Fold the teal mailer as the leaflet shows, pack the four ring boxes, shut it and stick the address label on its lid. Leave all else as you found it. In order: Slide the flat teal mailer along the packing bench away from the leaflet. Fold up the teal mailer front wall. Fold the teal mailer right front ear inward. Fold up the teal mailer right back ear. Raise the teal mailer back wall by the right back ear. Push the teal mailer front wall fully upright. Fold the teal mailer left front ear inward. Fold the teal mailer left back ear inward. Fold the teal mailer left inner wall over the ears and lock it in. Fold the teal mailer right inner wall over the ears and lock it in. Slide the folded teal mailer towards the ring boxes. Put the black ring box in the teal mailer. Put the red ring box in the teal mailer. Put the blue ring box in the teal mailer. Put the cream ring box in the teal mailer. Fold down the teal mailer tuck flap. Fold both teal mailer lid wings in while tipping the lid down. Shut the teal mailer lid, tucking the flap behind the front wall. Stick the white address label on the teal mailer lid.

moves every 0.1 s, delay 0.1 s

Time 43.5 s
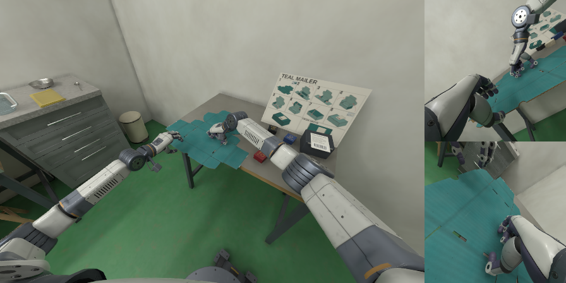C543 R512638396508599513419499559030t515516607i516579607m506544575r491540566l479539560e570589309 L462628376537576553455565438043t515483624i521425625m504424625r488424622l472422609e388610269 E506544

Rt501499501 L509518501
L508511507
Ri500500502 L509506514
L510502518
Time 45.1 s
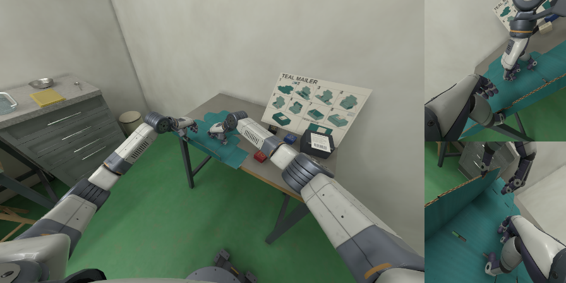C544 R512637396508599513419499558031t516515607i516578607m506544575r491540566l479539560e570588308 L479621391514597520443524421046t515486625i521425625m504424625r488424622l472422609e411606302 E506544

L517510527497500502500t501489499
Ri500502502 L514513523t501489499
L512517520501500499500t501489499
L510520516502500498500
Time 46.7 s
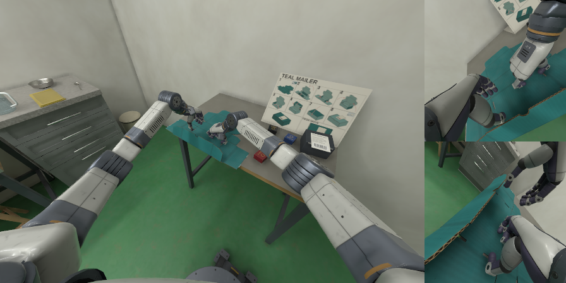C544 R512637395508599513419499558031t515515607i516578607m506544575r491540566l479539560e570588308 L483616405503600504437505422053t515486624i521419625m504419625r488418622l472415609e427592317 E506544

R503521499 L494529502l500496500
R504511497i499503503e509502498 L494537499t500506500i500494500m500494500r500494500l500494499
R506499493 L496537501t500505500i500495500m500495500l500495499
R508482488 L499533501t500504500r500496500l500497499
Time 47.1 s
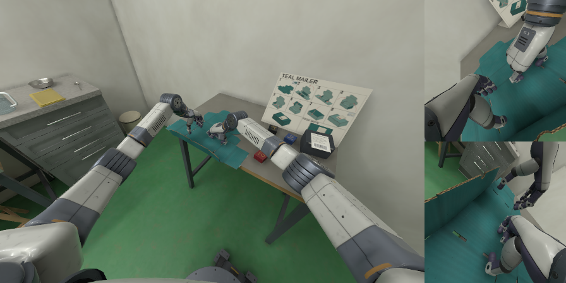C544 R512637395508599512419499558031t516516607i516579608m506544575r491540566l479539560e572588308 L482624405500600500435500424066t515493624i521412625m504413625r488412622l472410609e429593317 E506544

R509466484499502500500t499500500 L501527500t500503500i500498500m500498500l500498499
R505460480499506501500t498501499i501498498 L501523499m500499500
R500468476498511502500 L499525498m500498501
R495480474497515503500t498501500 L498526499
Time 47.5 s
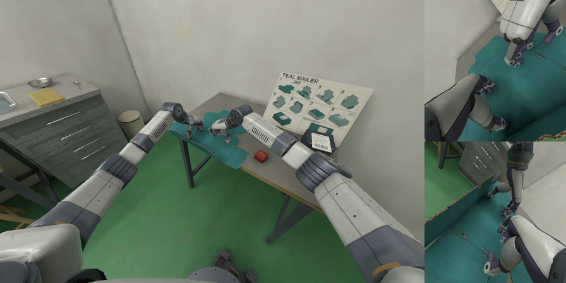C544 R514627389508599511421500561033t518515608i515581610m506544575r491540566l479539560e581586307 L482633405501600501435501424073t514498624i521409625m504410625r488408622l473408608e429596315 E506544

R493487474496517504500t499500500i500499499 Lt503500500m500498501
R492489474495518504500 Lm500497501
R492489474495518504500 L497526498i500499500m500496501
R493489474496519504500e507501497 Lt504499501
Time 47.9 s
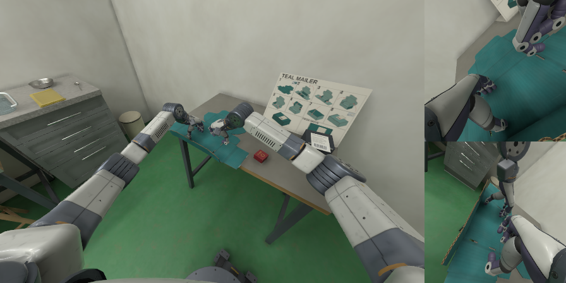C544 R512619377505600506435499576031t516515607i516579608m506544575r491540566l479539560e587587305 L482633406500600501435501424074t513499624i521409625m504411624r488408622l473409609e430596316 E506544

R492493475496519504500e505502497 Lt504499501m501495501
R492501478497519503500
R492512483497519502500 Lt505499501i500499500m501494502
R494525490498518501500 Lt505499501
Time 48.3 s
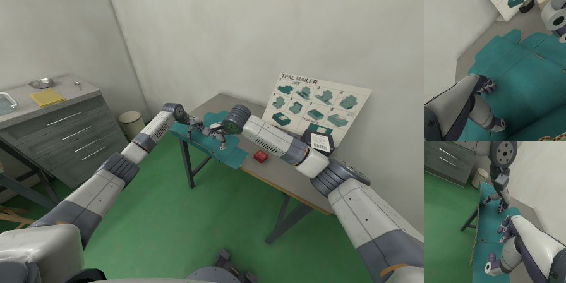C544 R509616366501600502456499590031t516515607i516579608m506544575r491540566l479539560e589588304 L482633406500600501435501424074t513499624i521409625m504410624r488408622l473409609e430596316 E506544

R497534496499517500500 Lm500494502
R501537501499514500500 Lm500493502
R502531505499510500500 Lt505498501
R503523506 Lm500492502
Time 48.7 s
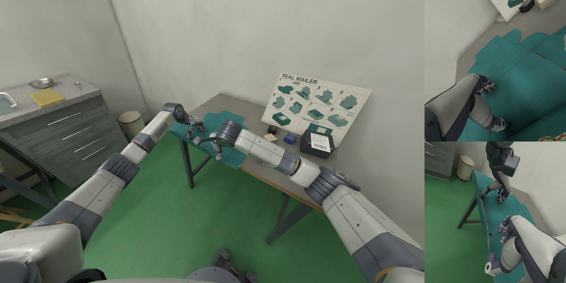C544 R508625362499600501478499597032t517514607i516579608m506544575r491540566l479539560e586595302 L482633406500600501435501424074t514498624i521408625m504410625r488408622l473409609e430596316 E506544

R504520509 L498527500t506500500
Rt498502499 Lt507502500
hold
Lt506498501
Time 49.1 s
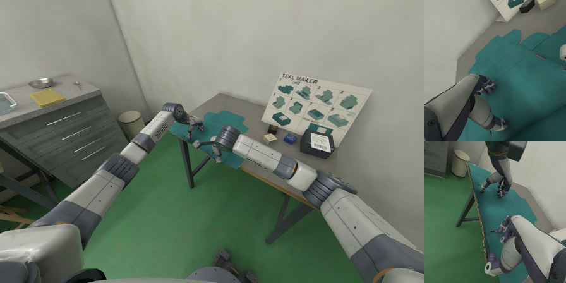C544 R509630363500600500482500598031t516515607i516579608m506544575r491540566l479539560e586597300 L482633406500600502434501425075t514499624i521408625m505410625r488408622l473409608e430596316 E506544

Lm499492501
Lm499492501
R500504506 Lt507499501
R499505507
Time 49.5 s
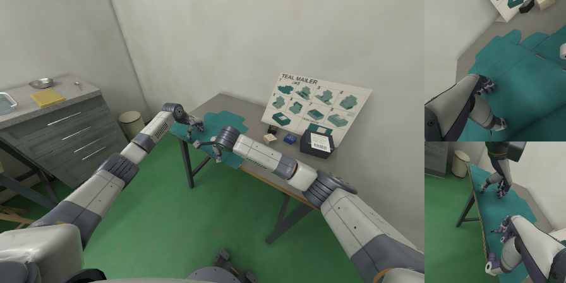C544 R509630363500600500482500598030t516516607i516579608m506544575r491540566l479539560e586597300 L482633406500600502434501425074t514498624i521408625m505409625r488408622l473409608e430596316 E506544

R499505507
Lm498491500
hold
hold
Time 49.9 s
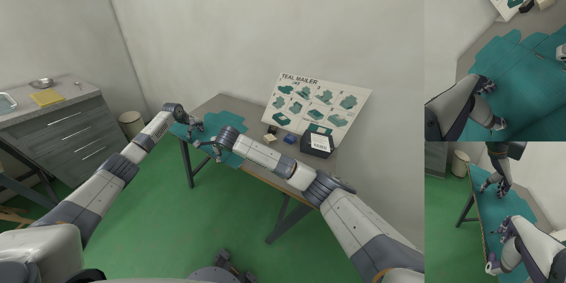C544 R509631364500600500482500598030t515516607i516579608m506544575r491540566l479539560e585597301 L482633406500600501434501425074t514498625i521408625m505409625r488408622l473408608e430596316 E506544

R501495507t501499500 Lt508500500
R502487508 Lt503498500i500502500m500499501
R499476505500501500500t500499500e500486508 Lt502494501i500505501m500502501
R494472498 Lt501493501
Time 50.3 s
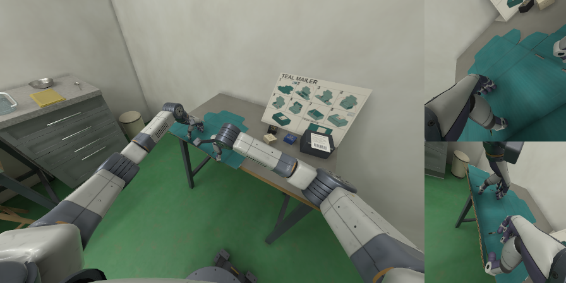C544 R509628365500600500482500598031t516516607i516579608m506544575r491540566l479539560e585596301 L482633406500600501434501425075t514498624i521408625m504408625r488408622l473408608e430596316 E506544

R487481492500502500500 Lt501494501i500503501
R483497489499503500500 Lt501495500i500502500
R487507492 Lt502493500i500503500
Lt502492500m500502500
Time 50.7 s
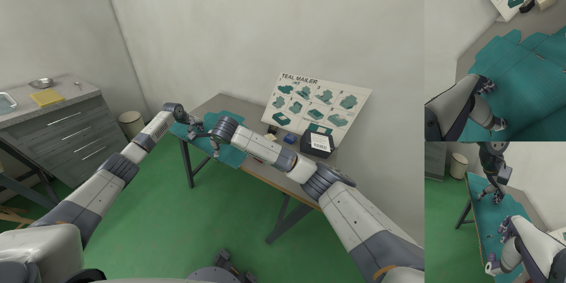C544 R505620361500600501484499599031t516515607i516579608m506544575r491540566l479539560e583592304 L482633406500600501435501424075t513499624i521409626m504409625r488408622l473408608e430596316 E506544

Lt502493501
Lt502494501i500502500m500501500
Lt502495501i500501500
R501503509500496499500 L496522498
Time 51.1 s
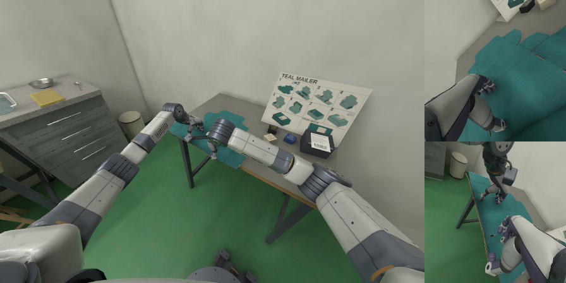C544 R504621360500600500485500599031t516515607i516579608m506544575r491540566l479539560e582593304 L482633406500600501435501424075t513499624i521409625m503409624r488408622l473408608e430596316 E506544

R504504518501489498500 L495515498499501501500t502496501l500499500
R507506526501483497500 L494505497499502500500t502494501i500503500m501502501r500503500l500502501
R508506529501480497500 L494492497499503500500t502486501i500508501m501505501
R507504528502480497500 L495478497t502475498i500514500m500509500r500506500l500505501
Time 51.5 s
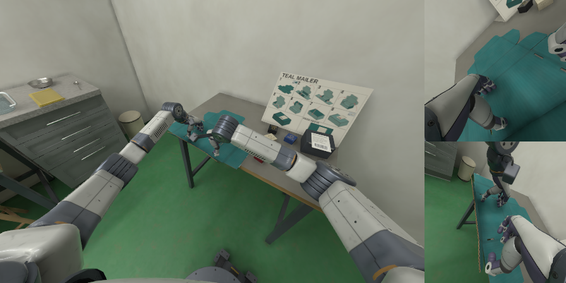C544 R506622365502600501470500595031t516515607i516579608m506544575r491540566l479539560e584591303 L481633404500600500433500426072t515495625i521410625m504407625r488409622l473408608e429596315 E506544

R508503526502480497500 L498464496t502464493i500519499m500512499r500505500l500504501
R509503524502480497500 L497460488503498497500t501475494i500516498m500512499r500508500l500507500
R509504525502480497500 L490463476507496494500t499513501i500498500m500504501
R508504525503480497500 L482474466510494491500t498521504i500495501m500503501r500507500l499504500
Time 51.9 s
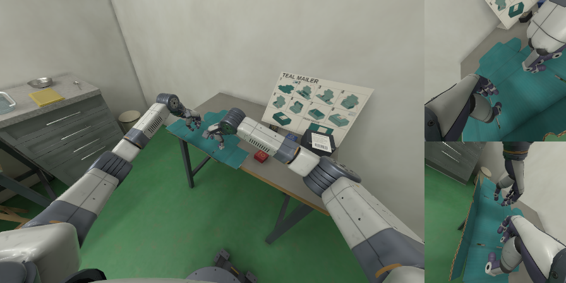C544 R509623376506600504446500584031t516515607i516579608m506544575r491540566l479539560e585588304 L479620401502600502433503425021t517462620i521429624m504421624r488417622l473416610e425594315 E506544

R507504526503480497500 L478483460512494490500l500503500e448523459
R507506525503481497500 L479497461512495489500t500505501i500501500m500503500r500504500l500504500
R505510525502484498500 L481511463512498490500i500501500
R500521524501488498500 L487521472510500492500t500496500i500502500m500501500
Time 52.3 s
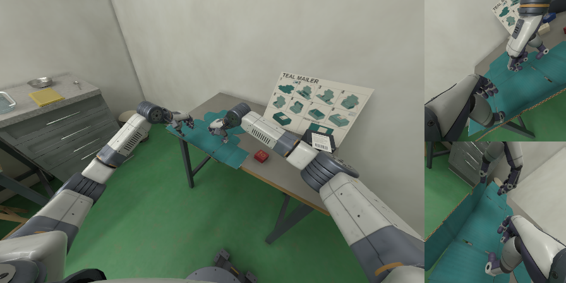C544 R512625386508599509426500567031t516515607i516579608m506544575r491540566l479539560e583585306 L472614387514597519441524423045t515483624i521424625m504423625r488423622l472420609e407602301 E506544

R495532523 L494523485508500494500t500499500i500501500m500501500
R492536517e473505503 L503518499505500495500
R496532509 L510512510502500498500
R499524503501500500500 L515504518497500502500
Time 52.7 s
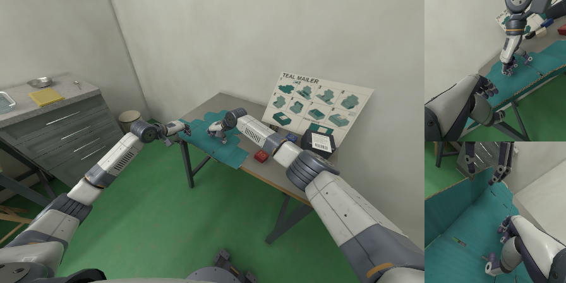C544 R511636393509599510421501561031t516515607i516579608m506544575r491540566l479539560e573586307 L471622383522593528443536426042t515482624i521425625m504424625r488423622l472421609e400609288 E506544

R501522500 L519498522492500506500
R502524499 L520496526489500508500
L520500529490500508500
R501524500 L519505529492500506500
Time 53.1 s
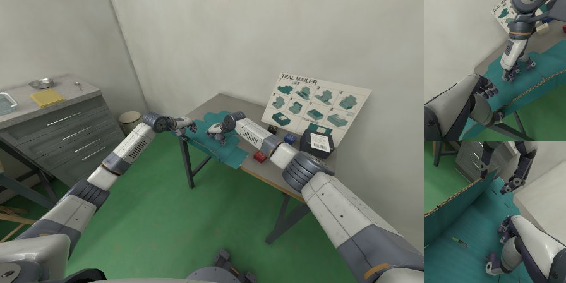C543 R510638396508599512421499562030t515516607i516579607m506544575r491540566l479539560e571587309 L478621391515597519441524423044t515484624i521425625m504424625r488423622l472421609e409607300 E506544

Rt502499501 L518510527
Ri500500502 L515515524t500497500
R501524500 L512518520
Rt502498501 L509520517501500499500t501496500
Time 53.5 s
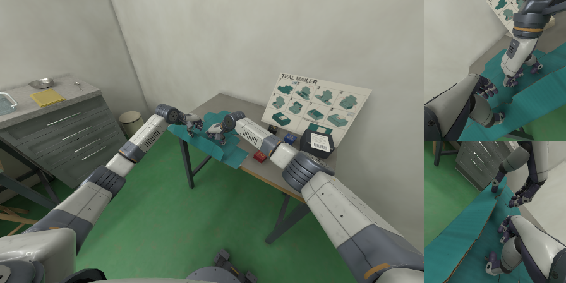C543 R510638395508599512421499562030t515516607i516579607m506544575r491540566l479539560e570587309 L484623399511598514440518422045t514484624i521425625m504424625r488423622l472421609e420603309 E506544

L508522515502500498500t501496500
L506520512502500498500t501495500
Rt503498501 L503520509t501491500
Ri500500502 Lt502488500
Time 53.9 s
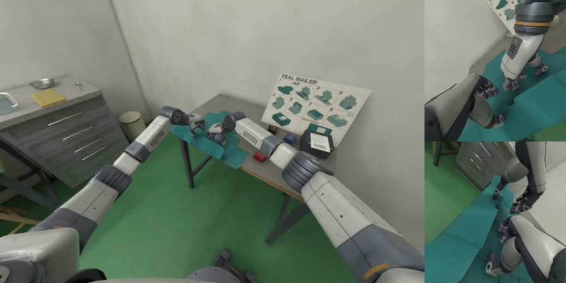C543 R510638396508599512421499562030t514516607i516579607m506544575r491540566l479539560e570587310 L487625404512598516440520423051t514490624i521425625m504424625r488423622l472421609e424603311 E506544

Rt504497501 Lt502485499
Lt502483499
Lt503482499
Ri500500502 L500516505500500499500t503481499
Rt505497502i500500503 L497507502499500500500t503479498
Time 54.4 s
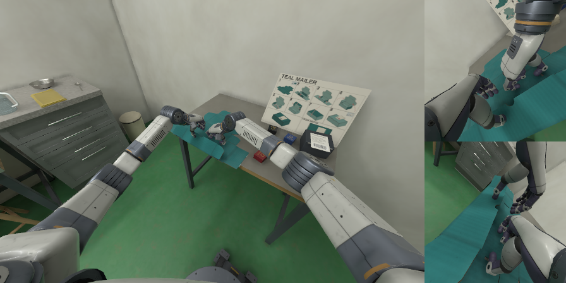C543 R510638396508599513421499561030t515516607i516579607m506544575r491540566l479539560e570587310 L487626404511598516440519422050t514490624i521425625m504424625r488423622l472421609e425603312 E506544

L494499498499500500500t503479498
L490491494t503480498
Rt505497501 L486487489500500499500t502484498
L482487486t501492499
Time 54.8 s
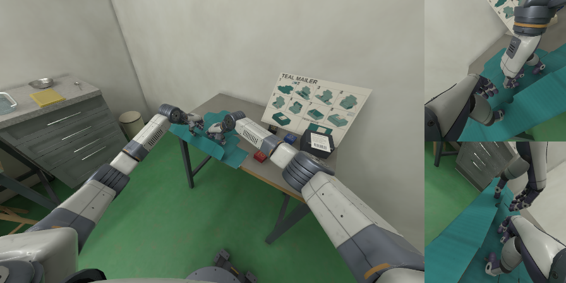C544 R510637395508599512421499561030t515515607i516578607m506544575r491540566l479539560e570587309 L484623400510599514440517422036t516475624i521425625m504424625r488423622l472421609e422602310 E506544

Rt505497501 L479490484499500500500t500499499i500499500m500499500r500499500l500499500
L478493485497500501500t499503500
Ri499502502 L482493491496500502500t498508501i500497500m500498500r500498500l500498500
L491488503495501503500t498510501
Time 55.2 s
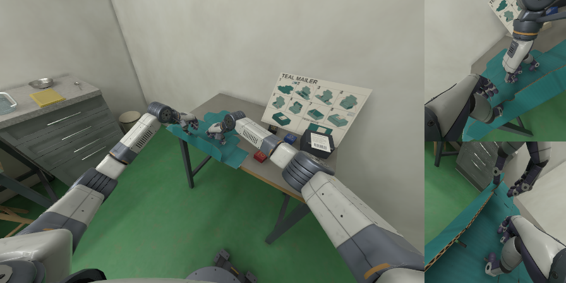C544 R510637395508599512421499561031t515515607i516577608m506544575r491540566l479539560e570587309 L477618393510599513440516422031t517470623i521424625m504423625r488423622l472421609e413602306 E506544

Ri499503502 L502487516494502504500t498513501i500497500m500497500r500497500l500497500
Rt506498501 L512494528493504505500t499510501r500498500
L516504533493506505500t500510500i500495500m500495500r500495500l500496500
Ri499504503 L515513532494506505500t500506500i500496500
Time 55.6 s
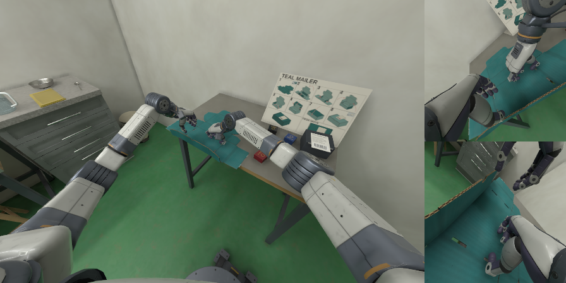C544 R510637395508599512421499561031t515515607i516577607m506544575r491540566l479539560e570587309 L476613396505600506437508422047t515483624i521421625m504421625r488420622l472418609e417596312 E506544

L510520526496504504500t500508500i500493500m500493500r500493500l500494500
L504529516498502502500t500506500
L500535509t500507500i500493500m500493500r500493500l501496500
Rt506498501 L497538504t500505500r500496500l500496499
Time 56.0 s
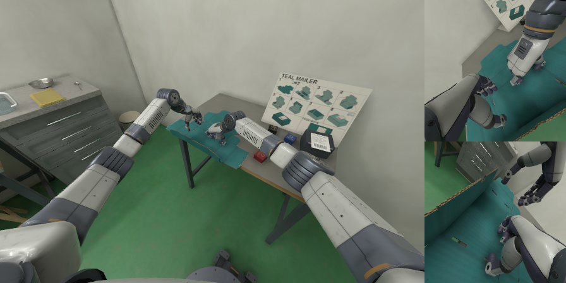C544 R510637395508599512421499561030t515515607i516578607m506544575r491540566l479539560e570587309 L481618404500600500432500426062t515492624i521414625m504414625r488413622l472411609e428591318 E506544

Ri499504503 L498535503t500504500i500496500m500496500r500496500l500496499
L499533503
Ri499505503 L500529504t500502500i500498500r500498500l500498499
Rt507498501 L500527504i500499500m500499500
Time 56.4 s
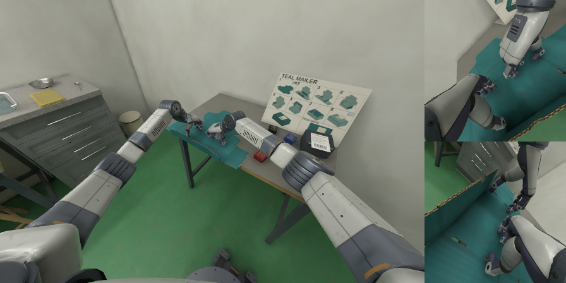C544 R510637395508599512421499561030t515515607i516578607m506544575r491540566l479539560e570587309 L480631404500600500432500426072t515497624i521409626m504409625r488409622l472408608e428596316 E506544

L499524503
L498524502
hold
L497524502m500497501
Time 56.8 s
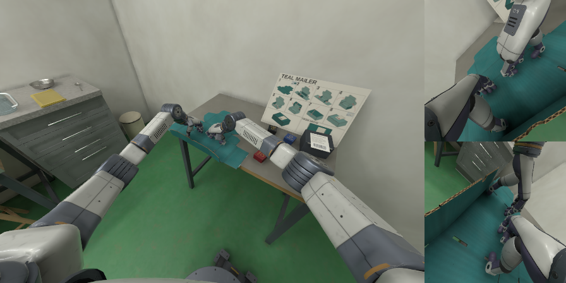C543 R510638396508599513421498561030t515516607i516579607m506544575r491540566l479539560e570587310 L481633406500600502433501426075t514500624i521409625m504410625r487408622l472407608e429597317 E506544

Rt508496501 Lt501498501
Lm500496501
R503515498
R504503495 Lt502497501m501495501
R506487490
R507470487499501500500t501498500 Lt501496501i500498500m500493502
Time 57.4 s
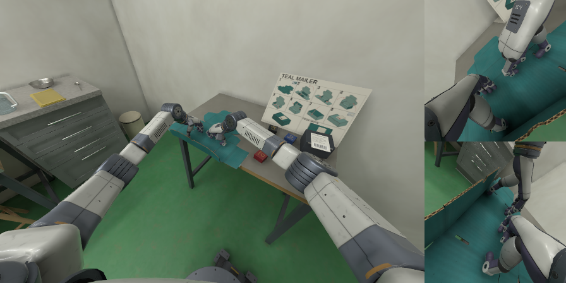C544 R511637393508599511421499561035t522513608i515583610m506544575r491540566l479539560e572587309 L481633405500600501432501426075t515501624i521410626m504411625r487408622l472407608e430597316 E506544

R504462484499506501500t495502500i501497499 Lt501495501
R499469480497511502500t494502499i501496497e524490497 Lm500492501
R494481476496516503500t495502499 Lt500494500
R492486474496518504500 Lm499491501
